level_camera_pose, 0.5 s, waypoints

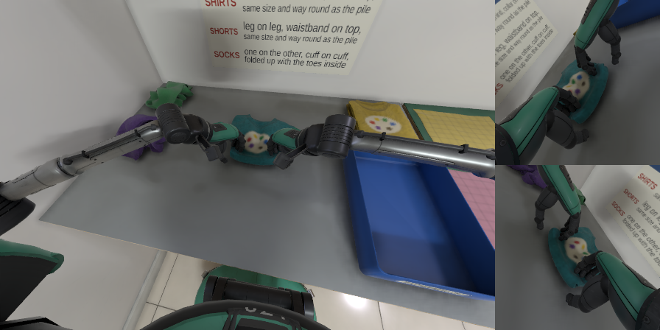R 82 406 308, -3 100 7, -49 -7 87, 43, tips 15 18 125, 21 76 126, 4 76 125, -12 75 122, -28 77 109. L -61 407 330, 5 100 5, -72 7 -69, 45, tips 15 -17 124, 21 -76 125, 4 -76 125, -13 -73 121, -28 -77 110. Base. Head 9 43. Camera 431, -3 82 57, 100 3 0
R520601327497600507451493587043t500500500i500500500m500500500r500500500l500500500 L485602333505600505428507431045t500500500i500500500m500500500r500500500l500500500 B500500500 E500500

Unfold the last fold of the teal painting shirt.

R521601325496600508451491587043t500501500r500501500l501501500 L484601331505600505428507431042t500499500r500497500 E499500
